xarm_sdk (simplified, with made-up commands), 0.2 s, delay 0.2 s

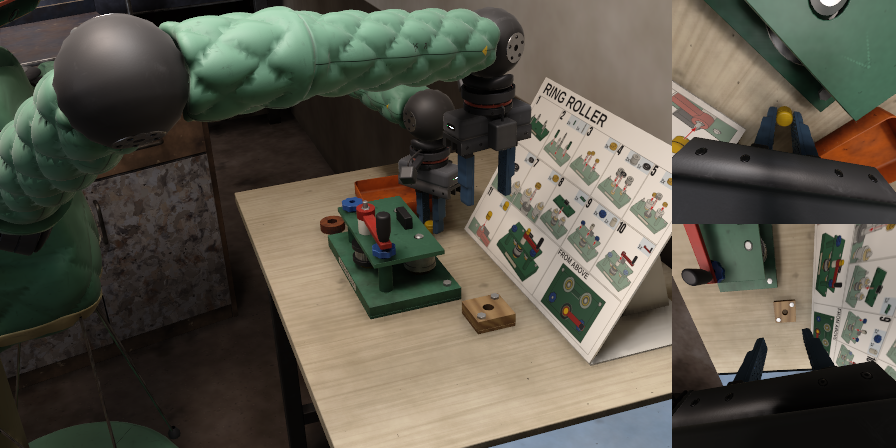R 724 -489 210, -1 1 -100, 99 12 0, 50. L 760 -207 16, 0 1 -100, -46 89 1, 21. Camera 254 -1399 700, 23 86 -46, 95 -30 -8
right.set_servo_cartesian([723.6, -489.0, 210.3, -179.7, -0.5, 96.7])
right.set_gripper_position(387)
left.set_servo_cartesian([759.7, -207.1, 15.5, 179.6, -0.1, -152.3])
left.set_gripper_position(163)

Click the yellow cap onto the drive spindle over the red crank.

right.set_servo_cartesian([723.7, -489.1, 210.2, -179.7, -0.6, 96.7])
left.set_servo_cartesian([746.1, -215.6, 75.2, 179.6, -0.1, -146.9])
left.set_gripper_position(0)
